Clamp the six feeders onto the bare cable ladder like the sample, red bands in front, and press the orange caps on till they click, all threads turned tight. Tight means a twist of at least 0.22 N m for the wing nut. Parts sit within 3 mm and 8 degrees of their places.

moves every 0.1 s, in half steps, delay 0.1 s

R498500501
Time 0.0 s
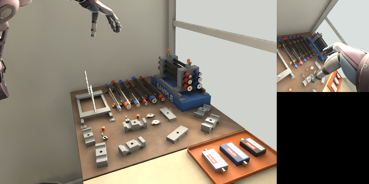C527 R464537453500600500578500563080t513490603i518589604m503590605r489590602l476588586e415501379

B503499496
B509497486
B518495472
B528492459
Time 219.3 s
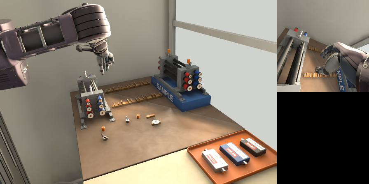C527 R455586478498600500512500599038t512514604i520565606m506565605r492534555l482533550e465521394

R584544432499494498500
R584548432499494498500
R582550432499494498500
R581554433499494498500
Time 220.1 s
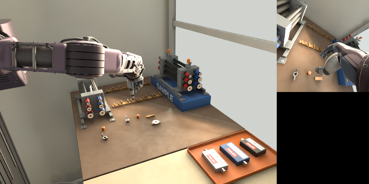C527 R488606452499600500505500600038t512514604i520565606m506565605r492534555l482533551e463538373

R574562439499494498500
R573560442499494498500
R564554448e497544520
R549542461499496498500e501532525
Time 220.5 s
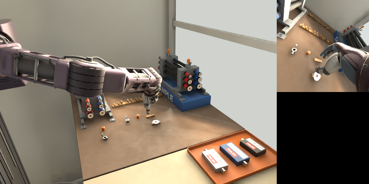C527 R503618440499600500501500600038t512514604i520565606m506565605r492534555l482533551e462550372

R532526474
R513512488
hold
hold
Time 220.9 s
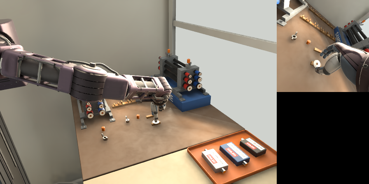C527 R508623435499600500500500600038t512514604i520565606m506565605r492534555l482533551e462555376

R499510502499500498500
R501524502499498496500
R501532502
R501528502
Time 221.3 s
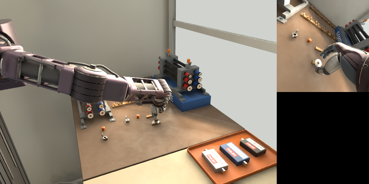C527 R509626435500600500499500600038t512514604i520565606m506565605r492534555l482533551e461557377

R498516501
R496506501
hold
hold
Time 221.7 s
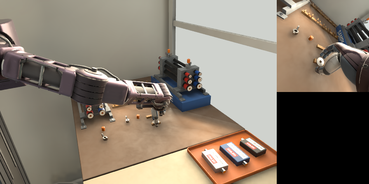C527 R509630435501600500499500600038t512514604i520565606m506565605r492534555l482533551e461559378

hold
Rt500505500i500494499m500495500
hold
Ri500495500m500495500
Rt500503500i499499500m500499500l500500499
Rt500505499i499498500m500498499r500500498l500500498
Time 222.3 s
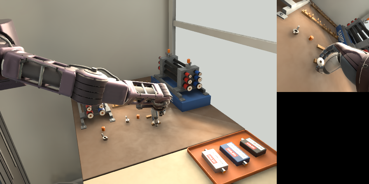C527 R509630435501600500499500600028t513519604i520559605m506560605r492534555l482533551e461559378

Rt500501500i500499500m500499500r499500500l500500499
Rt500503500i500497500m500497500r500500499l500500499
Rr500500498l500500498
hold
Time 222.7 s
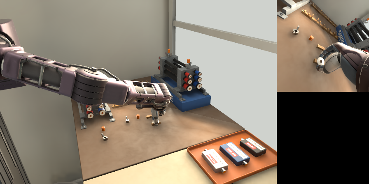C527 R509630435501600500499500600024t513521604i520558605m506558605r492534554l482533549e461559378

Rt500504499i500497499m500498499r500500498
Rm500497499r500501498l501500499
Ri500497500
Rm500498500
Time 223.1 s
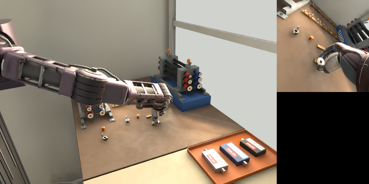C527 R509630435501600500499500600022t512521604i520556605m506557605r492534552l482533547e461559378

R497496503
R492480507500504500500
R483460513500506500500
R469432523500512500500
